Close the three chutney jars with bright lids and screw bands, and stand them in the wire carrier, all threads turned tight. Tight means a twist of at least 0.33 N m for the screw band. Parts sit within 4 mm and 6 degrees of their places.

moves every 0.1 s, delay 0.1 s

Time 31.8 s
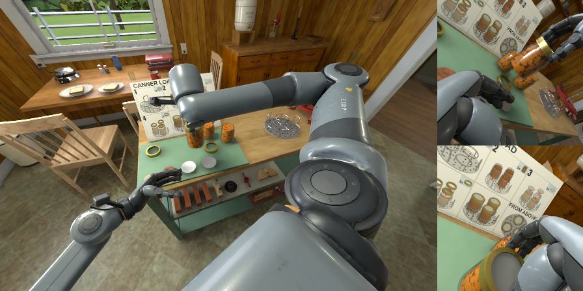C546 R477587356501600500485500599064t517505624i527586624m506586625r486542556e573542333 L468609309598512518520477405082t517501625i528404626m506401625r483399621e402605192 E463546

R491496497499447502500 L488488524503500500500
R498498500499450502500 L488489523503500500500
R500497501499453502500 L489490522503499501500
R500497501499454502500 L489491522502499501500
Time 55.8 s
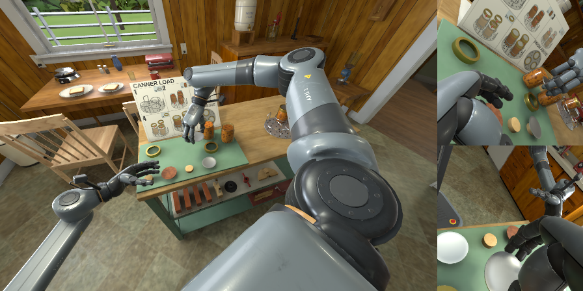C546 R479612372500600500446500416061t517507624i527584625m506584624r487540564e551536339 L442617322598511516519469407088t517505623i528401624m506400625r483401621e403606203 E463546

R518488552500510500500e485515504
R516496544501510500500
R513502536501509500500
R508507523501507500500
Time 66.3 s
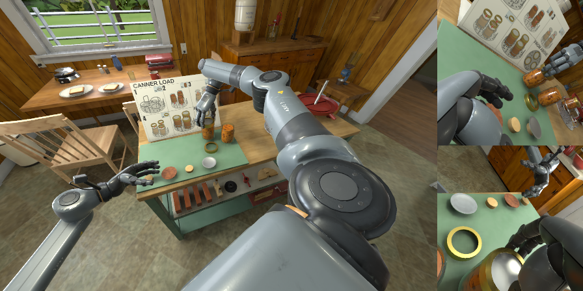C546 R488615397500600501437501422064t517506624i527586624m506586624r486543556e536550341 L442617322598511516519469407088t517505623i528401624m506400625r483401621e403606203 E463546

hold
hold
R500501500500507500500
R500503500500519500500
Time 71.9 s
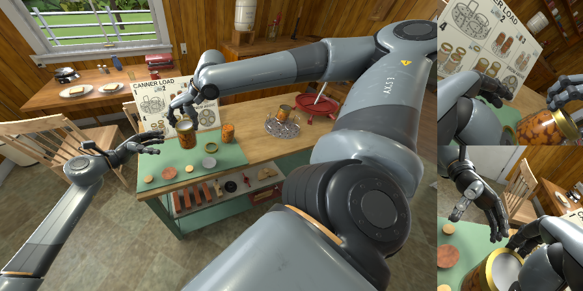C546 R472585353500600500404500528064t517506623i527586625m506586625r486543556e581523322 L447598342598512518519485403091t517508623i528400624m506399625r483399621e404602223 E463546

R499497501499458500500e480513519 L507498509502500500500
R499498500499452500500 L509498509502500500500
R499499500499446501500 L510500509502500501500
R499498499499443501500 L511501507503500501500
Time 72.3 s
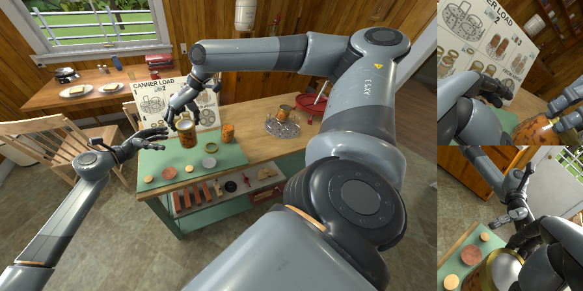C546 R472585353500600501410500456064t517506623i527586625m506586625r486543556e572527329 L451597347598512518520488403091t517508623i528400624m506399625r483399621e406603227 E463546

R499498499499443500500 L510501505503499500500
R499499499500442499500 L510500503503499500500
R499500499500442499500e448509511 L509500502503500501500
R499499498500446499500e454500504 L507500501502500501500
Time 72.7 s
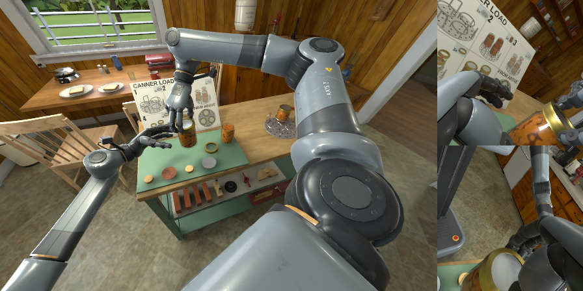C546 R472585354498600501476500403064t517506623i527586625m506586625r486543556e552532337 L456598350597512520520492402091t517508623i528400624m506399625r483399621e409604229 E463546

R500499498500450499500 L506500500502500501500
R500499499500461499500e476500499 L505500500502500500500
R500499499500474499500 L504500500
R501498499500487499500 L503500500501500500500
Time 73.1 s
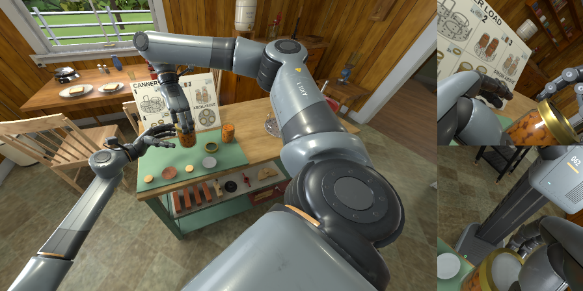C546 R472585353498600500547501411064t517506623i527586625m506586625r486543556e537532338 L458598351597512520520496402091t517508623i528400624m506399625r483399621e411605230 E463546

hold
hold
hold
hold
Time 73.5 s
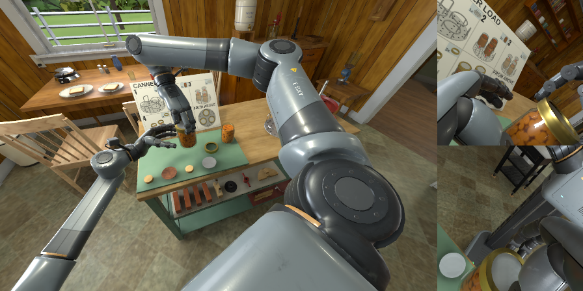C546 R472585353499600499557500418064t517506623i527586625m506586625r486543556e535533338 L459598351597512520520496402091t517508623i528400624m506399625r483399621e412606230 E463546

R500499500
L500499499
hold
R500498499
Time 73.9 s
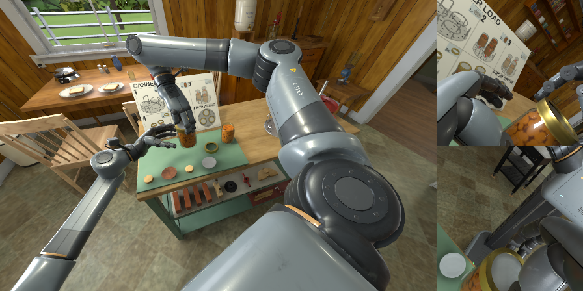C546 R471585353499600499556500417064t517506623i527586625m506586625r486543556e535533338 L459598351597512520520496402091t517508623i528400624m506399625r483399621e412606230 E463546

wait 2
L510498499
L520498499
L527500502500500501500
L529502504
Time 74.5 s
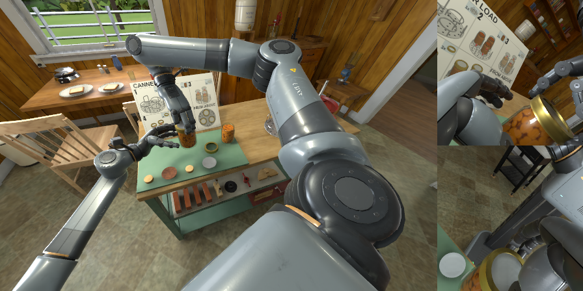C546 R471585353499600499556500417064t517506623i527586625m506586625r486543556e535533338 L462597351597512520520497402091t517508623i528400624m506399625r483399621e412606231 E463546

L528503505
L524503504t500496500i500504500m500502500r500502500
L517502502t500496501i500503501m500501500r500504500
L510501501t500489502i500506501m500503500
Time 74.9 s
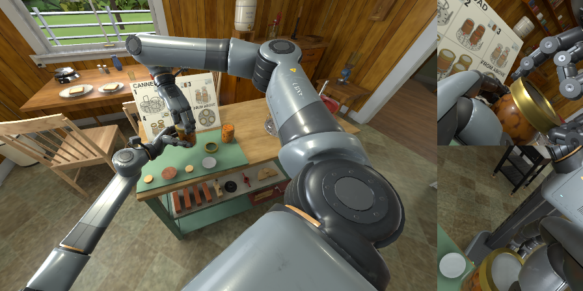C546 R471585353499600499556500417064t517506623i527586625m506586625r486543556e535533338 L475599353597513520520497402089t517506624i528401625m506400625r483400621e416607234 E463546

Lt500499500i500501500m500499500
Lt500495500i500504500m500502500
Lt500504499i500500499m500502500r500502500
Lt500498499i500505500m500508500r501507500
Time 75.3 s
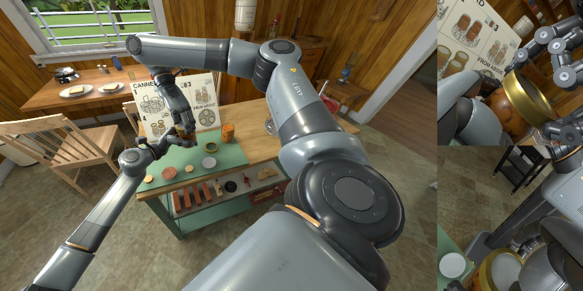C546 R471585353499600499556500417064t517506623i527586625m506586625r486543556e535533338 L477599354597513520520497402080t517500624i528405625m506401625r483403621e417607235 E463546

Lt500493499i499510500m500512500r501511500
Lt500490500i499512500m500512500r501511500
Lt500489500i499511500m500512500r501511500
L501499499t500489500i500496500m500512500r500499500
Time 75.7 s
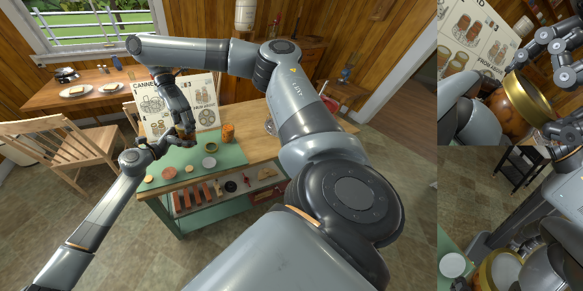C546 R471585353499600499556500417064t517506623i527586625m506586625r486543556e535533338 L477599354597513520520497402063t517494624i527415625m506413625r484413621e416607235 E463546

Lt500501500i500499500m500507500r500500499
Lt501493499i499509499m500500499r500502499
Lt502481498i498520498m500503499r500503500
Lt502471495i498520497m500506498r500504500
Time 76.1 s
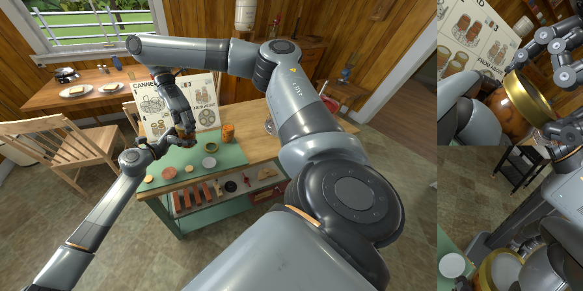C546 R471585353499600499556500417064t517506623i527586625m506586625r486543556e535533338 L477599354597513520520497402053t517489624i527417625m506421625r484415621e416607235 E463546

Lt502475495m500507498r500505500
Lt502472494i498521497m500512498r500506500
Lm500511498
Lt502474495
hold
R500498500501502500500
